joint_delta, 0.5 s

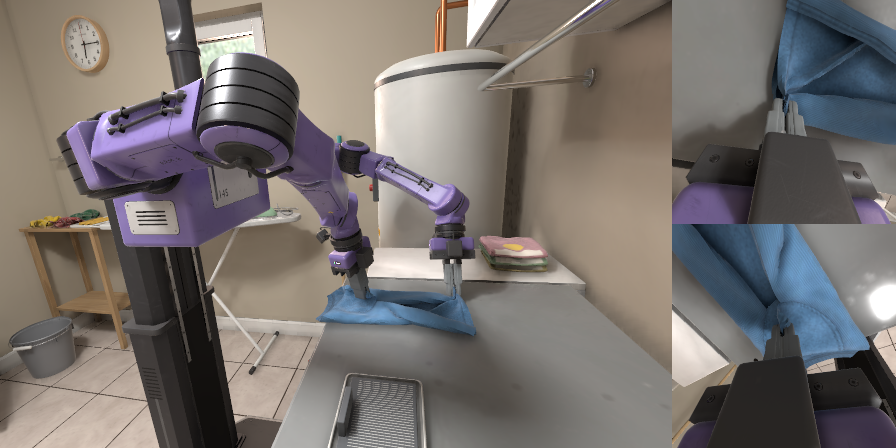R joints 100 21 59 115 -89 -62 142, 403 3 893, 17 16 -97, -43 -88 -22, 3. L joints 84 21 72 62 -48 -64 -38, 610 60 876, 3 -39 -92, -100 -5 -1, 6. Torso joints 805. Base. Camera 499 -628 1222, -22 94 -25, 98 21 -6

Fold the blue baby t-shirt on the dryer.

R502500501501502499501497 L481528531517499521470501 T499 B500500500
